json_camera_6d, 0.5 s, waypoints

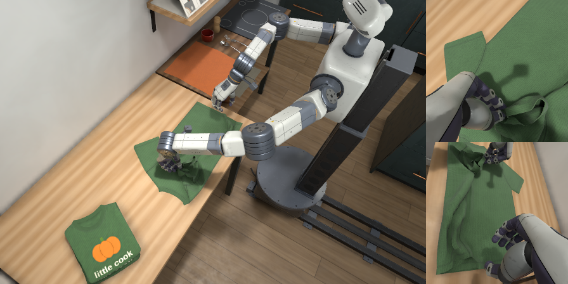R 57 -161 1323, 8 49 87, -88 44 -17, 34, tips 15 22 124, 21 71 125, 4 72 125, -13 71 122, -28 73 109. L -144 98 1228, 37 68 63, 65 30 -70, 0, tips 13 -39 125, 22 -49 125, 4 -50 126, -12 -47 122, -28 -49 109. Base. Camera 1917, 7 -56 -83
{"right": {"position": [0.057, -0.161, 1.323], "rotation": [0.468, 0.750, -0.468, -0.880, 0.443, -0.170], "gripper": 0.034, "thumb": [0.015, 0.022, 0.124], "index": [0.021, 0.071, 0.125], "middle": [0.004, 0.072, 0.125], "ring": [-0.013, 0.071, 0.122], "little": [-0.028, 0.073, 0.109]}, "left": {"position": [-0.144, 0.098, 1.228], "rotation": [0.661, -0.670, 0.337, 0.655, 0.296, -0.695], "gripper": 0.000, "thumb": [0.013, -0.039, 0.125], "index": [0.022, -0.049, 0.125], "middle": [0.004, -0.050, 0.126], "ring": [-0.012, -0.047, 0.122], "little": [-0.028, -0.049, 0.109]}, "base": [0.000, 0.000, 0.000]}

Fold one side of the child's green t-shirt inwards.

{"right": {"position": [0.064, -0.134, 1.348], "rotation": [0.387, 0.780, -0.491, -0.921, 0.348, -0.174], "gripper": 0.025, "thumb": [0.015, 0.028, 0.123], "index": [0.021, 0.065, 0.124], "middle": [0.004, 0.068, 0.124], "ring": [-0.013, 0.067, 0.122], "little": [-0.028, 0.069, 0.109]}, "left": {"position": [-0.144, 0.098, 1.228], "rotation": [0.661, -0.670, 0.337, 0.655, 0.296, -0.695], "gripper": 0.000, "thumb": [0.019, -0.071, 0.110], "index": [0.019, -0.030, 0.117], "middle": [0.005, -0.041, 0.121], "ring": [-0.012, -0.047, 0.122], "little": [-0.028, -0.050, 0.109]}, "base": [0.000, 0.000, 0.000]}
